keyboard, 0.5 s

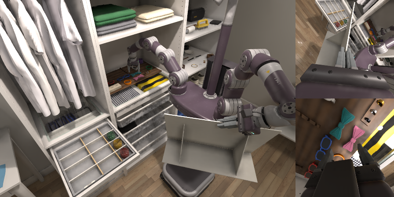R -156 801 1411, -1 99 13, 99 2 -11, 79. L 267 500 452, -63 65 43, 18 -41 89, 7. Base. Camera 959, -2 63 78, 100 4 0

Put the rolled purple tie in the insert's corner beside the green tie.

R> d1 f1 w2 L> d1 r1 w3 x7 B -78 -72 0.2
